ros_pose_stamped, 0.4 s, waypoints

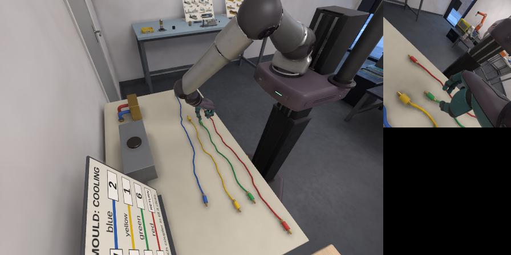R 391 -89 67, 0 0 -100, -98 -17 0, 25, tips 15 27 124, 24 67 125, 6 66 125, -10 40 66, -21 39 60. Base. Camera 673 516 648, -24 -67 -70, -94 35 -1
pose: {position: {x: 0.3908, y: -0.0893, z: 0.0674}, orientation: {x: 0.766, y: -0.643, z: 0.000, w: 0.002}}
gripper: {position: 0.0250}
thumb: {thumb_x: 0.0149, thumb_y: 0.0266, thumb_z: 0.1244}
index: {index_x: 0.0236, index_y: 0.0667, index_z: 0.1253}
middle: {middle_x: 0.0060, middle_y: 0.0664, middle_z: 0.1254}
ring: {ring_x: -0.0096, ring_y: 0.0403, ring_z: 0.0662}
little: {little_x: -0.0213, little_y: 0.0390, little_z: 0.0600}
base: {forward: 0.0000, left: 0.0000, turn_left: 0.000}

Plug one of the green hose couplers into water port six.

pose: {position: {x: 0.3956, y: -0.1024, z: 0.0122}, orientation: {x: 0.727, y: -0.686, z: -0.002, w: -0.001}}
thumb: {thumb_x: 0.0152, thumb_y: 0.0263, thumb_z: 0.1247}
index: {index_x: 0.0238, index_y: 0.0662, index_z: 0.1258}
middle: {middle_x: 0.0060, middle_y: 0.0666, middle_z: 0.1255}
ring: {ring_x: -0.0097, ring_y: 0.0398, ring_z: 0.0655}
little: {little_x: -0.0211, little_y: 0.0389, little_z: 0.0601}
base: {forward: -0.0001, left: 0.0000, turn_left: 0.000}
